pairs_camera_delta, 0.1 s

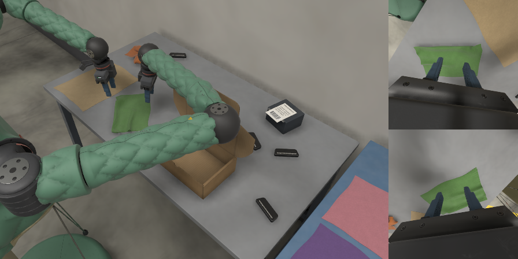R -195 -148 1433, -10 69 72, -16 70 -70, 51. L -370 -177 1458, 8 70 71, 16 -71 68, 49. Base. Camera 1052, 1 -70 -72

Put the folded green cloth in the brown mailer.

R: position x=-12 y=-11 z=+9 rotation rx=+0.5 ry=-5.5 rz=-4.9 | L: position x=+7 y=+9 z=-10 rotation rx=-0.3 ry=-4.6 rz=-5.8 grip=+3 | base forward=+0 left=+0 turn_left=+0.0
